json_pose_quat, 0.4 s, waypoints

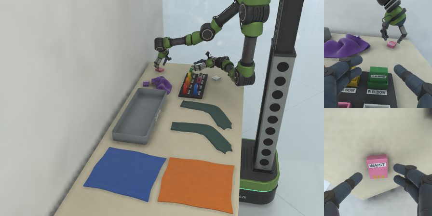R 704 -262 50, 27 -15 -95, 50 87 0, 56, tips 0 -37 146, 12 36 146, -12 36 146. L 428 -184 108, 96 0 -29, 0 -100 -1, 57, tips 0 38 145, 12 -36 146, -12 -37 146. Base. Camera 151 1810 1080, 22 -80 -55, -97 -23 -4
{"right": {"position": [0.704, -0.262, 0.050], "rotation": [0.150, 0.255, 0.954, -0.040], "gripper": 0.056, "thumb": [0.000, -0.037, 0.146], "index": [0.012, 0.036, 0.146], "middle": [-0.012, 0.036, 0.146]}, "left": {"position": [0.428, -0.184, 0.108], "rotation": [0.001, -0.804, 0.003, -0.594], "gripper": 0.057, "thumb": [0.000, 0.038, 0.145], "index": [0.012, -0.036, 0.146], "middle": [-0.012, -0.037, 0.146]}, "base": [0.000, 0.000, 0.000]}

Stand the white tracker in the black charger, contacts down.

{"right": {"rotation": [0.150, 0.255, 0.954, -0.041]}, "left": {"position": [0.388, -0.165, 0.143], "rotation": [0.031, -0.694, 0.161, -0.701]}}
